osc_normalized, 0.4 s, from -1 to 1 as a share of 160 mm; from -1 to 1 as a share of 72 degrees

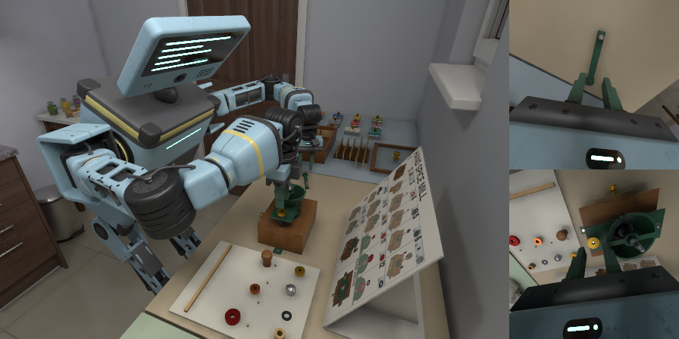R 510 -65 157, 0 4 -100, -2 100 4, 30. L 472 320 59, 0 0 -100, -94 -34 0, 30. Base. Camera 704 -645 577, -37 80 -48, 91 41 -3

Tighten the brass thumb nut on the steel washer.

[-0.001, 0.002, -0.012, 0.004, -0.026, 0.650, 0.45, 0.000, 0.000, 0.000, 0.000, 0.000, 0.000, 0.45, 0.000, 0.000, 0.000]
